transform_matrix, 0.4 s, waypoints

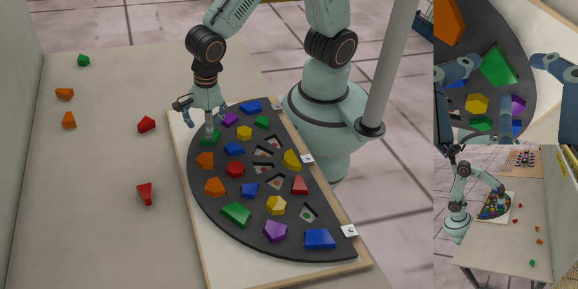R 408 151 66, -1 0 -100, -6 -100 0, 69, tips 0 -43 146, 37 21 147, -37 21 147. Base. Camera 583 918 742, -19 -70 -69, -97 24 2
matrix: 0.998 -0.062 -0.008 0.408 -0.062 -0.998 -0.002 0.151 -0.008 0.003 -1.000 0.066; gripper: 0.069; thumb: 0.000 -0.043 0.146; index: 0.037 0.021 0.147; middle: -0.037 0.021 0.147
base: 0.000 0.000 0.000

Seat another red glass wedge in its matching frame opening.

matrix: 0.989 0.147 -0.003 0.540 0.147 -0.989 -0.001 0.057 -0.003 0.001 -1.000 0.067; index: 0.037 0.021 0.146; middle: -0.037 0.021 0.146
